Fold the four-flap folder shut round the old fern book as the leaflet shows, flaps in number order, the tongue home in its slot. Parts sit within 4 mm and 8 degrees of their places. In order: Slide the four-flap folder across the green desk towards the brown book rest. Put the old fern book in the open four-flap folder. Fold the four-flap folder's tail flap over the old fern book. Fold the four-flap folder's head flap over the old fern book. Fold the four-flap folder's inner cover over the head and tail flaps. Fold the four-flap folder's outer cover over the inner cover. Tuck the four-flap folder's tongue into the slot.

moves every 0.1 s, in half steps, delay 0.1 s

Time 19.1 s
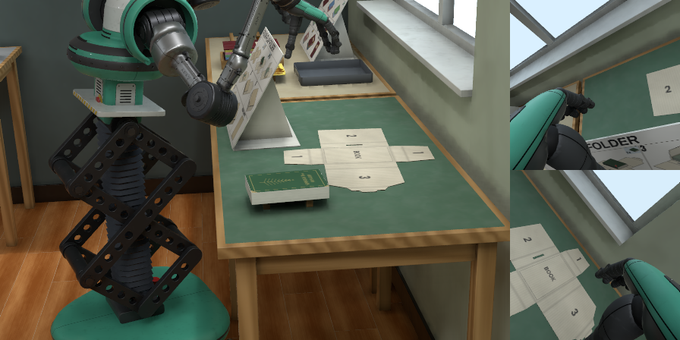C520 R529606762499600500591501542096t515488623i521606624m504606625r487607622l472604602e470628733 L507603861500600500409500458096t515512623i521394624m504394625r487393622l472396602e456590923

hold
B500499499
B499496498
B498491496
B498486493
B497482491
L501500496 B496478489
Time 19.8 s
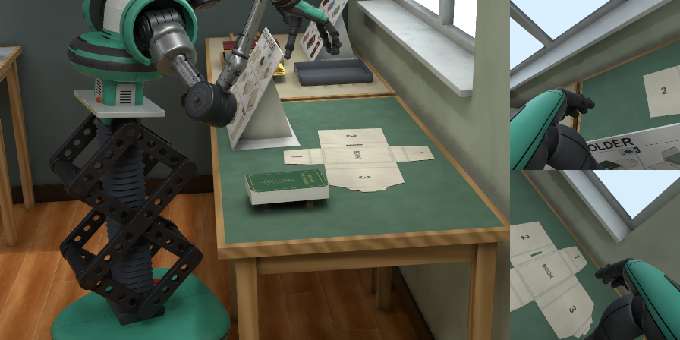C520 R529606758499600500591501541096t515488623i521606624m504606625r487607622l472604602e470628729 L508603857501600499409500459096t515512623i521394624m504394625r487393622l472396602e458590919

B495474487
B495470484
B494466482
B494462480
B493459479
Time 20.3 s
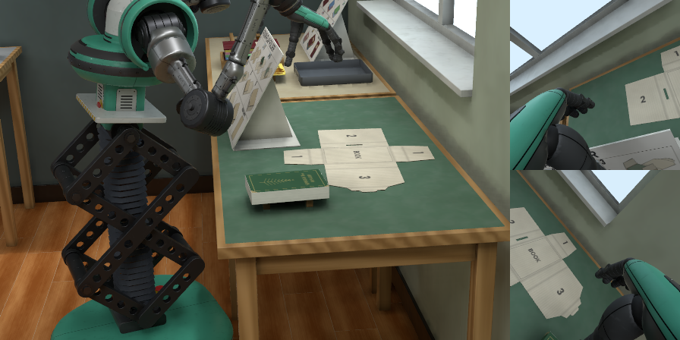C520 R528606738499600500593501536096t515488623i521606624m504606625r487607622l472604602e468628712 L513603838500600499407500463096t515512623i521394624m504394625r487393622l472396602e465590902

B492456478
B491453476
R498498498 B491450475
B490449474
B490447473
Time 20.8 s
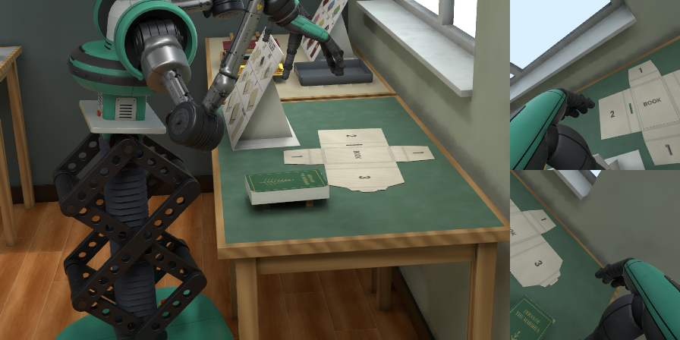C520 R526606705499600500596501528096t515488623i521606624m504606625r487607622l472604602e463628684 L518603806500600500404500471096t515512623i521394624m504394625r487393622l472396602e476590874

B490446471
B490444471
B489444471
B489443472
B490444471
